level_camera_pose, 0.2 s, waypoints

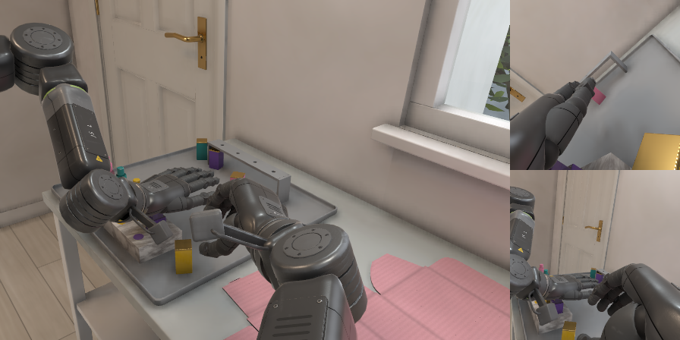R -41 314 459, -54 70 47, 10 -50 86, 36, tips 15 21 124, 21 72 125, 4 72 125, -12 73 122, -28 75 109. L -114 442 665, 14 89 44, -54 44 -72, 30, tips 55 -104 74, 27 -143 97, 5 -154 102, -17 -144 97, -40 -123 85. Base. Camera 472, 2 44 90, 100 -5 0
R490578365446570547510450586036t500500500i500500500m500500500r500500500l500500500 L471610416514589544446544428030t500500500i500500500m500500500r500500500l500500500 B500500500

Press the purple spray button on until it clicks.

R490578365446570547510450586037 L472614416521588543450547427030
